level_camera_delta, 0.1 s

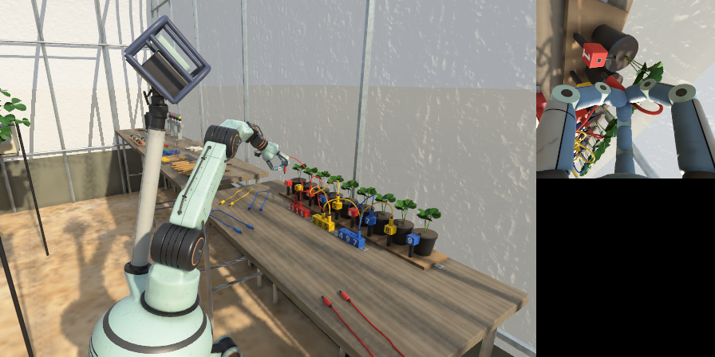R 80 396 1485, 68 68 27, 64 -73 25, 0, tips 0 -7 130, 9 2 134, -8 2 134. Base. Camera 561, 0 30 96, 100 1 0

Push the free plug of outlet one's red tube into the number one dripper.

R511518505501500500508t500512491i477489478m523489478 B500500500
